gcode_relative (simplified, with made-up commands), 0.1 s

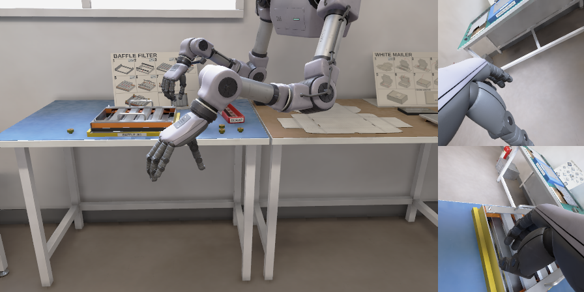R 430 -279 898, 0 0 -100, 86 50 0, 22, tips 15 29 125, 22 66 125, 5 65 125, -12 66 121, -32 66 109. L 596 422 886, 0 0 -100, -100 0 0, 96, tips 15 12 123, 26 -105 124, 5 -106 125, -16 -106 122, -40 -102 103. Base. Camera 766 1182 1225, -32 -88 -34, -94 34 1

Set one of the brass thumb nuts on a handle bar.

T1 G91 G1 X0.0 Y0.0 Z0.0 A0.0 B0.0 C0.0 S21.8
M100 (base) -21.4 11.1 1.5
